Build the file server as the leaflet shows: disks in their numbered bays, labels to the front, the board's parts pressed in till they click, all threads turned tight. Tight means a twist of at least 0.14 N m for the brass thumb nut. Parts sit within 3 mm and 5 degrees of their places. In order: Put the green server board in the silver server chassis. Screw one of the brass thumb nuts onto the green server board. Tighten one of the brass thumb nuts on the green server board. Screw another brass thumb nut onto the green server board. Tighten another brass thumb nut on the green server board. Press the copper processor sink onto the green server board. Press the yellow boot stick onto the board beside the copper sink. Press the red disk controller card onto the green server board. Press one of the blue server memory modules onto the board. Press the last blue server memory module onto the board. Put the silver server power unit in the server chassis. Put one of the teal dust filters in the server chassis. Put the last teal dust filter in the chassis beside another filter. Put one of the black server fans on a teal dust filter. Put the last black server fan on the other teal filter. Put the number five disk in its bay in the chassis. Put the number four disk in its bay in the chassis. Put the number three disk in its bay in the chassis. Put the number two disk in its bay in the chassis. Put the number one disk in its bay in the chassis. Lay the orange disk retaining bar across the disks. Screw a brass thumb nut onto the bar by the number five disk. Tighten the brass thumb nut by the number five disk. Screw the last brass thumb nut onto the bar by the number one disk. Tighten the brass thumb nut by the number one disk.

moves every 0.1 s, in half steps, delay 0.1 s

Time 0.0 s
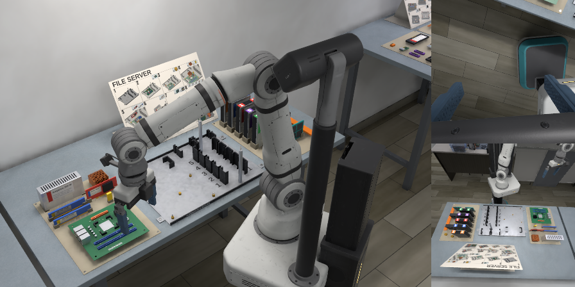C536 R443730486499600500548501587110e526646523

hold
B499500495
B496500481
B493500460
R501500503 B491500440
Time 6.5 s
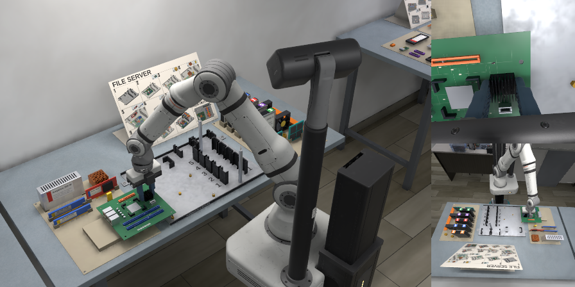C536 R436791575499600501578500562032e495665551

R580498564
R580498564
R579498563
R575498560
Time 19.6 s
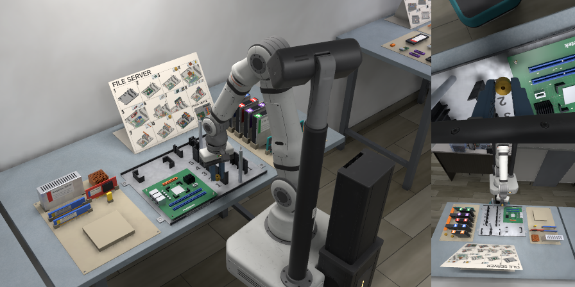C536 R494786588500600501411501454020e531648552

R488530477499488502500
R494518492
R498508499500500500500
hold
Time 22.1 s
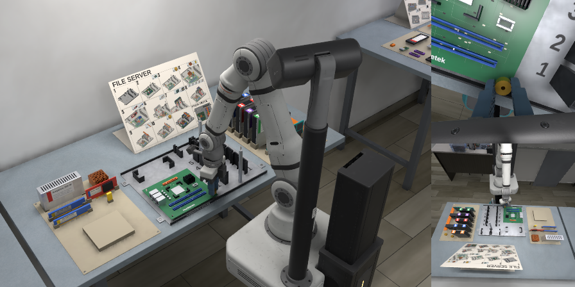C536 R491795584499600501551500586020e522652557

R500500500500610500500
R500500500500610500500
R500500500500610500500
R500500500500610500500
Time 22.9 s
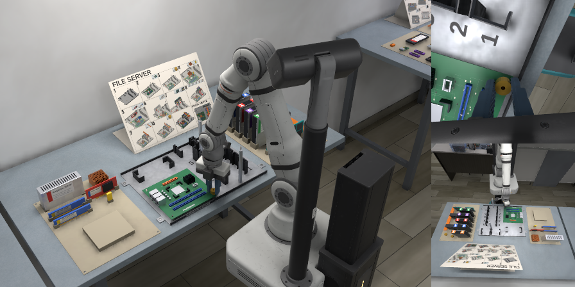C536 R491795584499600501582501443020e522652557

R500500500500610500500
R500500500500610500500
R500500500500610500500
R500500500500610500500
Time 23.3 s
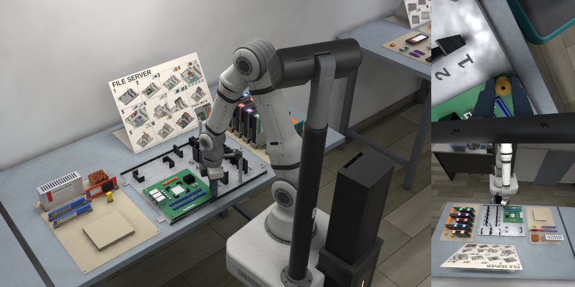C536 R491795584500600501515501401020e522652557

R500500500500602500500
R500500500500564500500
R500500500500524500500
hold
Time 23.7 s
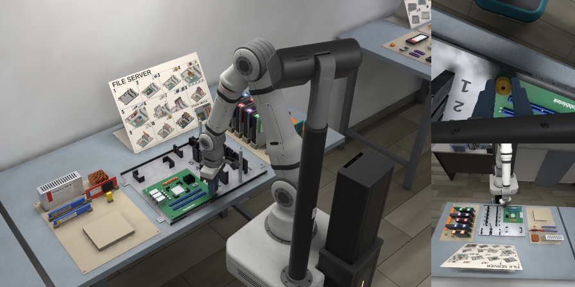C536 R491795584499600501458500409020e522652557

hold
R500500500500454500510
R500500500500408500508
R500500500500390500500
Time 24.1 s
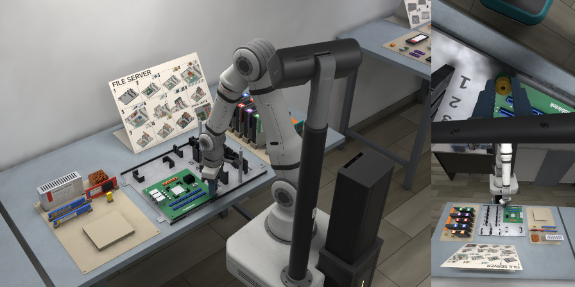C536 R491795584499600501479500402020e522652557

R500500500500390500500
R500500500500390500500
R500500500500390500500
R500500500500390500500
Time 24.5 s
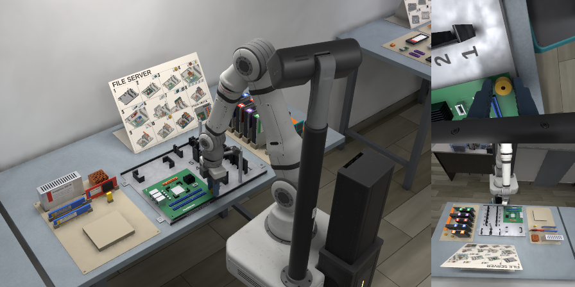C536 R491795584499600501557501418028e522652557

R500500500500390500500
R500500500500390500500
R500500500500390500500
R500500500500390500500
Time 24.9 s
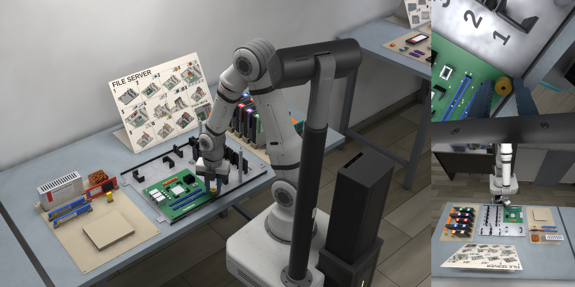C536 R491795584499600501599501485028e522652557

R500498500500390500500
R500498500500390500500
R500500500500390500500
R500500500500390500500
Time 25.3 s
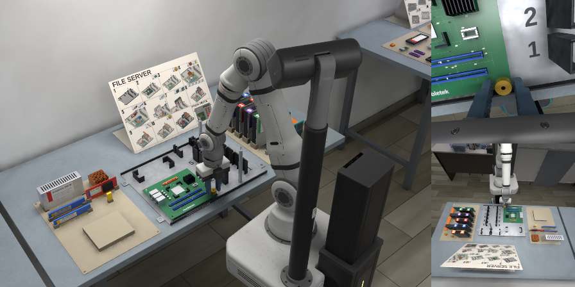C536 R491795584499600501579500562028e522652557

R500500500500390500500
R500500500500390500500
R500500500501390498500
R500500500500390500500
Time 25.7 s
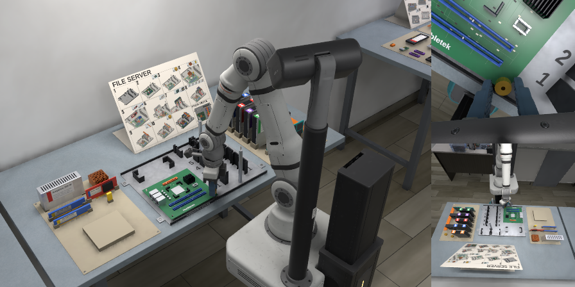C536 R491795584499600500509500600028e522652557

R500500500500390500500
R502500501500390500500
R500500500500388500500
R500498500500390500500
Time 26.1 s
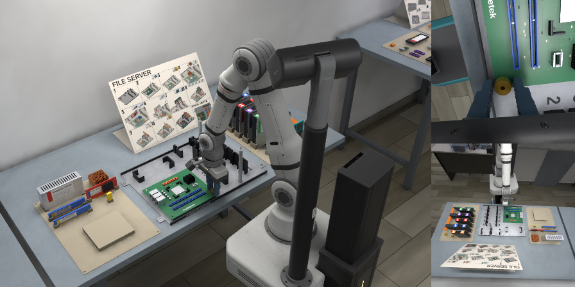C536 R491795584500600500433500574028e522652557

R500498500500390500500
R500500500500390500500
R500500500499390502500
R500500500499390502500
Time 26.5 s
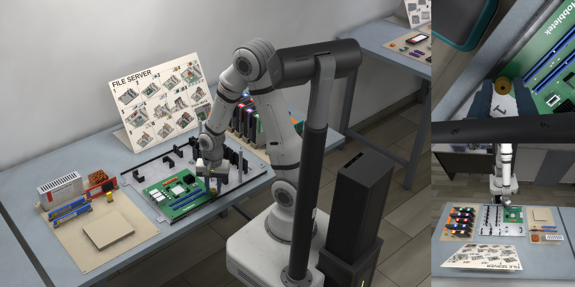C536 R491795584500600500400500502028e522652557

R500500500500404500489
R501500498500480500500
R500500500500562500500
R500500500500604500500
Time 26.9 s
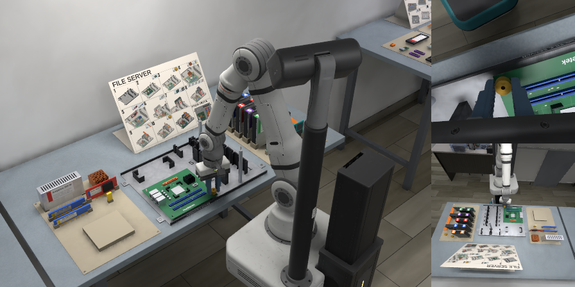C536 R491795584500600500406500466021e522652557

R500500500500612500500
R500500500500610500496
R500500500500610500500
R500500500500610500500
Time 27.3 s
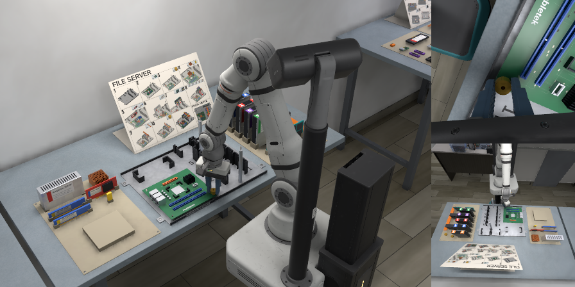C536 R491795584499600500410499544021e522652557

R500500500500610500500
R500498500500610500500
R500498500500610500500
R500498500500610500500
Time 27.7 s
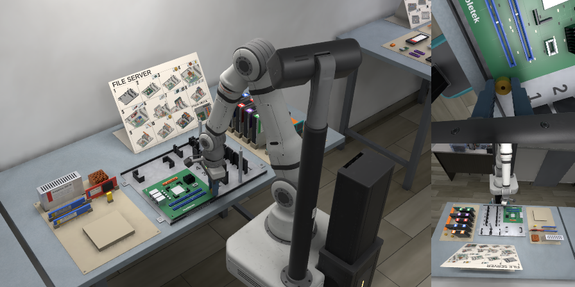C536 R491795584499600500471499596021e522652557

R500498500500610500500
R500498500500610500500
R500498500500612500500
R500498500500612500500
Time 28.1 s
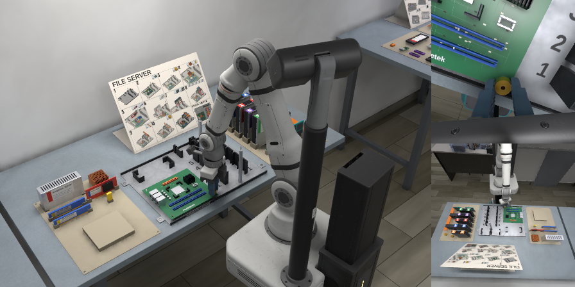C536 R491795584499600501550500586021e522652557

R500498500500610500500
R500498500500610500500
R500498500500610500500
R500498500500610500500
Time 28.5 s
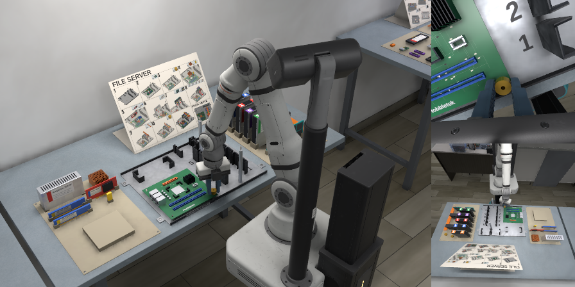C536 R491795584499600501598501522021e522652557

R500498500500610500500
R500498500500610500500
R500498500500610500500
R500498500500610500500
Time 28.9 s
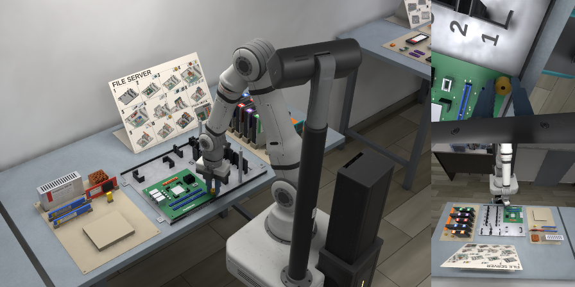C536 R491795584499600501583501444021e522652557

R500498500500610500500
R500498500500612500500
R500498500500612500500
R500498500500610500500
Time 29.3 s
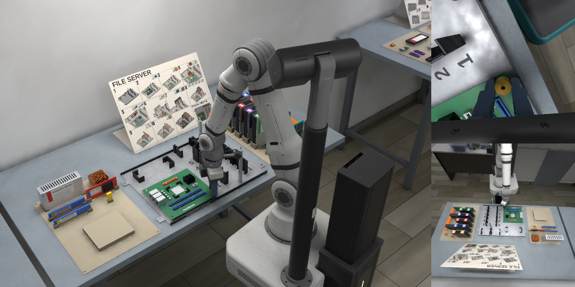C536 R491795584500600501515501401021e522652557

R500498500500602500500
R500498500500564500500
R500498500500524500500
hold
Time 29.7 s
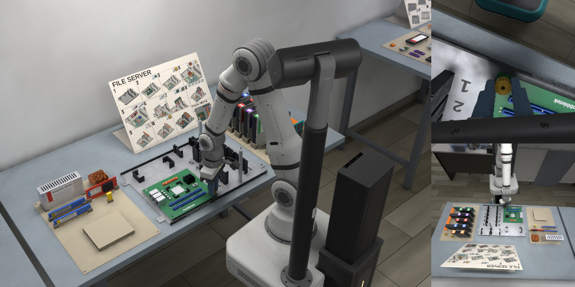C536 R491795584500600501458501409021e522652557

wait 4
R500496500
hold
hold
R500500500
hold
hold
hold
R500498500500456500510
R500496500500410500507
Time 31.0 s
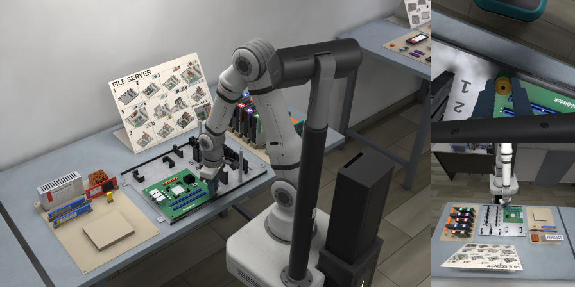C536 R491795584500600501458501409021e522652557

R500496500500390500500
R500498500500390500500
R500500500498390499500
R502500501498390499500
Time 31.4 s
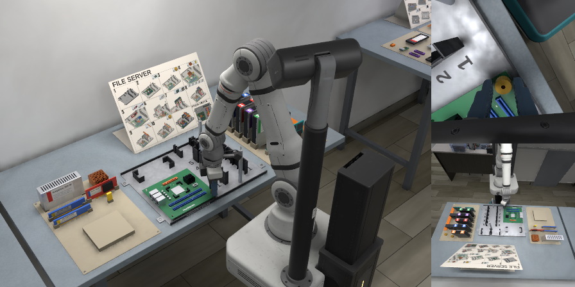C536 R491795584500600501529501404028e522652556

R502500501500390500500
R501500498499390502500
R499498497500390500500
R500498500500390500500
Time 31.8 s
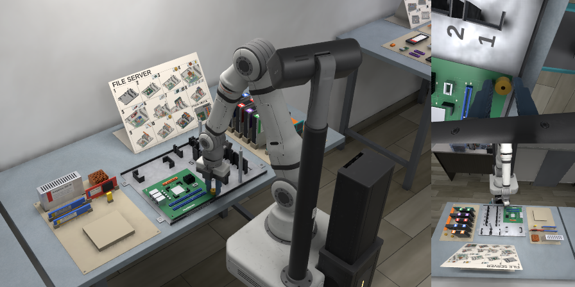C536 R491795584499600500590501455028e522652557

R500500500500388500500
R500500500500390500500
R500500500500390500500
R500500500500390500500
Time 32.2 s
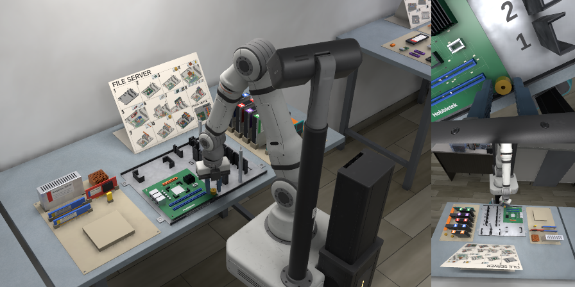C536 R491795584499600501594500535028e522652556

R500500500500390500500
R500500500500390500500
R500500500500390500500
R502498501500390500500
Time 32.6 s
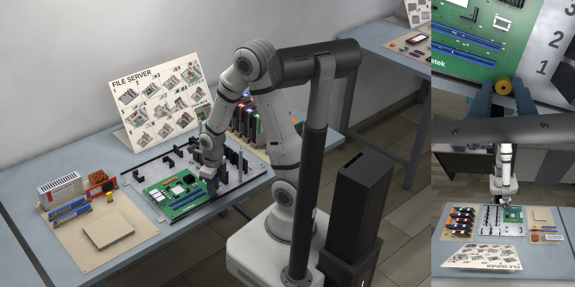C536 R491795584499600501538500592028e522652557

R500498500500390500500
R500500500500390500500
R500500500500390500500
R500500500500390500500
